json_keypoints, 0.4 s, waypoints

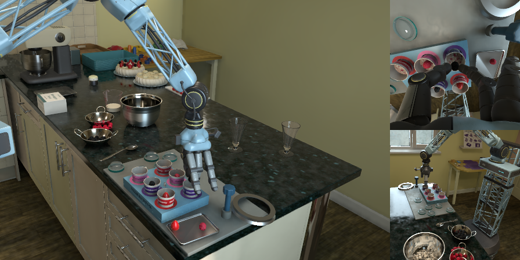R 652 -340 129, -3 -3 -100, -47 -88 4, 15, tips 0 -20 176, 30 115 165, 0 18 178, -30 117 164. Camera -228 -998 782, 73 55 -41, 61 -79 5
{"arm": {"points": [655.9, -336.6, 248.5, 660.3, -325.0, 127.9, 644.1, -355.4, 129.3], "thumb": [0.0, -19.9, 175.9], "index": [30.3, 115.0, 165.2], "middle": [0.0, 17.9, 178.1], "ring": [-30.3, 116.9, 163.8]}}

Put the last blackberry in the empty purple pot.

{"arm": {"points": [657.0, -336.8, 232.3, 658.3, -331.5, 112.0, 648.7, -349.5, 112.8], "thumb": [0.0, -18.2, 175.2], "index": [30.3, 120.6, 159.8], "middle": [0.0, 14.8, 177.4], "ring": [-30.3, 120.0, 161.1]}}
